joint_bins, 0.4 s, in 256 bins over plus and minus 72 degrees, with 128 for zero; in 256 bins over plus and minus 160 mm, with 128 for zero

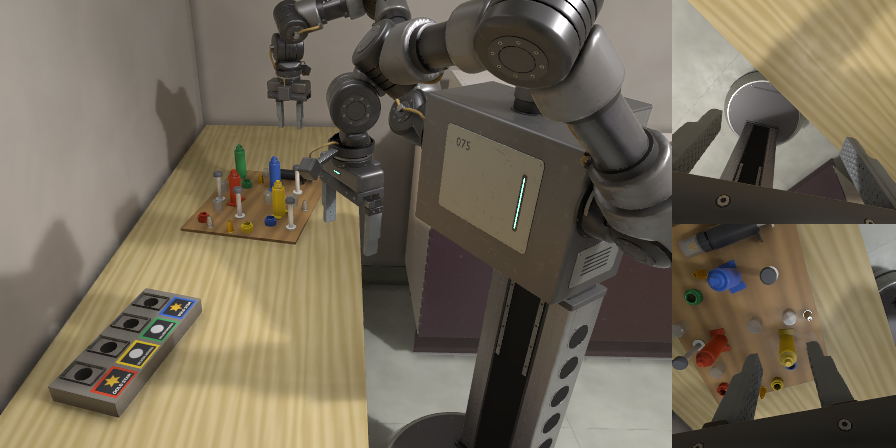R joints 30 132 -56 102 -65 32 36, 148 -711 257, 0 1 -100, -68 74 1, 42. L joints 138 -5 -105 105 -56 40 -154, 384 -45 317, 0 0 -100, 0 -100 0, 110. Torso joints 724. Base. Camera 791 566 742, -46 -74 -49, -85 52 1

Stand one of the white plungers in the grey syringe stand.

126 126 116 111 133 133 102 98 128 128 128 128 128 128 128 255 128 128 128 128
